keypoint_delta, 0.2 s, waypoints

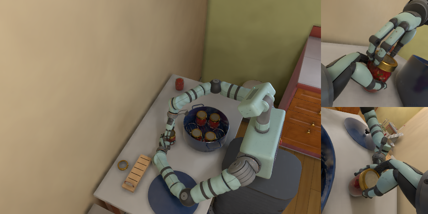R 3 1413 993, 0 100 1, -47 1 -88, 57, tips 12 5 105, 18 75 105, 3 75 105. L 4 1463 992, 73 34 60, 63 0 -77, 59, tips 13 -6 105, 18 -77 106, 3 -78 105. Base. Camera 2345, -3 76 65, 100 4 0

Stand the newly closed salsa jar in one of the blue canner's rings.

R500500501514502466487500529t504542489i499470495m500483497 L500500499491500513509499490t501471495i499516500m501513499 B500500500
